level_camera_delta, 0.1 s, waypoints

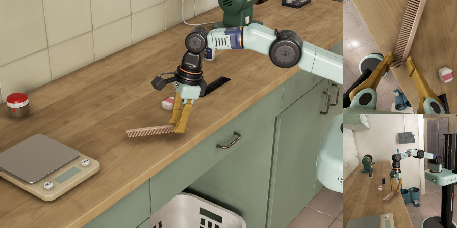R 10 707 1247, -21 98 -2, -24 -3 97, 29. Camera 746, 0 48 88, 100 1 0

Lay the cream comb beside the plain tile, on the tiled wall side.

R496491541514485504490
